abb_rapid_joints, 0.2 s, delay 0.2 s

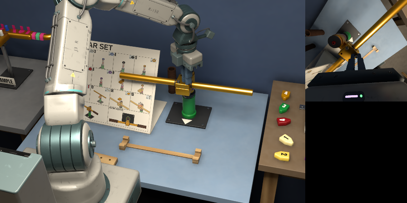R joints -20 49 -53 97 45 58 169, 575 -149 1005, 1 0 -100, -63 -78 0, 7. Torso joints 606. Base. Camera -552 -461 1860, 73 28 -63, 31 -95 -6
MoveAbsJ [-19.6,48.6,-53.2,97.3,45.4,57.8,169.1], vmax, fine, tool0;
g_MoveTo 7.5;
Set_torso [605.9];
Set_base [0.0,0.0,0.0];

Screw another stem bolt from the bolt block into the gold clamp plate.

g_MoveTo 17.5;
Set_base [0.1,0.0,0.0];
